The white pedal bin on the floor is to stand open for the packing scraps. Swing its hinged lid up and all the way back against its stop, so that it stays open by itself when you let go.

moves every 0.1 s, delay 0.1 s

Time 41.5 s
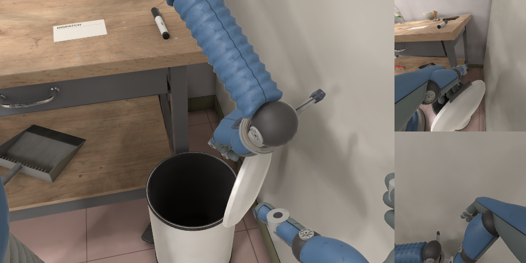C545 R548609322488537592599493516154t526483696i537667699m507668700r478668694e472532180 L541684410535593514566486426000t607348627i540391656m509388665r478395657e473559431

L477492507i501473514m500481509r499482509
L466485511i500489503m500492502
L459471510i500502498e489482535
L455460507m500498500e488478536
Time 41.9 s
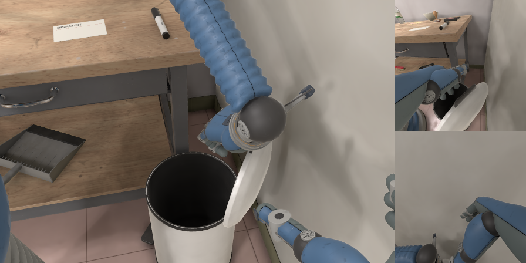C545 R548609322488536592599493516154t526483696i537667699m507668700r478668694e472532180 L535682411536592513565486425000t607348627i541365670m509366677r477375669e472557436

L456456504i500504498
L460455502i500502499
L465458500
L472464500
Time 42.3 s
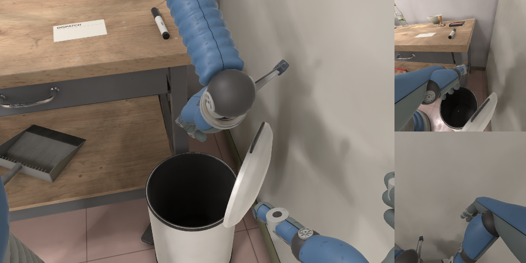C545 R548608322488537592599493516154t526483696i537667699m507668700r478668694e472532180 L522668413537592513564485425000t607348627i541370668m509365677r476374669e468548448

L479473500
L487483500
hold
hold
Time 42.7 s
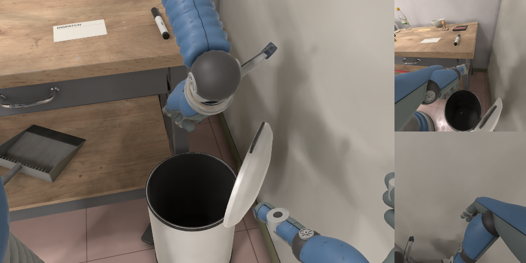C545 R548609322488536592599493516154t526483696i537667699m507668700r478668694e472532180 L516661412536592513565485425000t607348627i541370668m509365677r476374669e466542453

hold
hold
hold
hold
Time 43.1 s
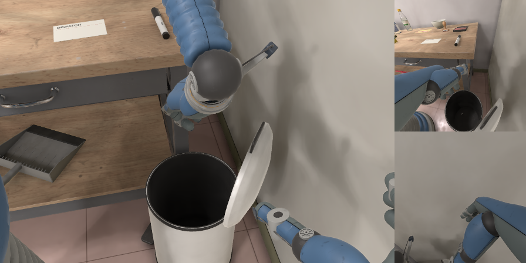C545 R548609322488537592599493516154t526483696i537667699m507668700r478668694e472532180 L515660413535593513565486425000t607348627i541370668m509365677r476374669e466542453

L498498500
hold
hold
hold
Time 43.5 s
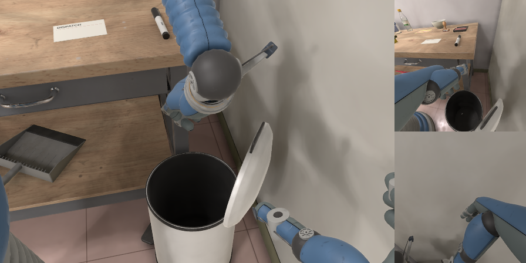C545 R548609322488537592599493516154t526483696i537667699m507668700r478668694e472532180 L515660412535593513565486425000t607348627i541370668m509365677r476374669e466542453

hold
hold
hold
hold
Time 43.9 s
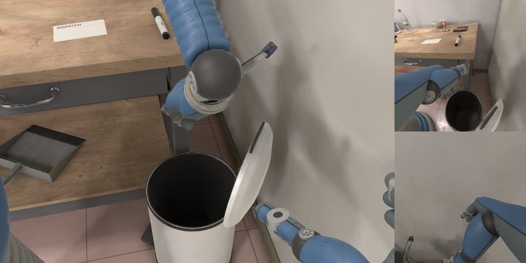C545 R548609322488537592599493516154t526483696i537667699m507668700r478668694e472532180 L515660412535593513565486425000t607348627i541370668m509365677r476374669e466542453

done
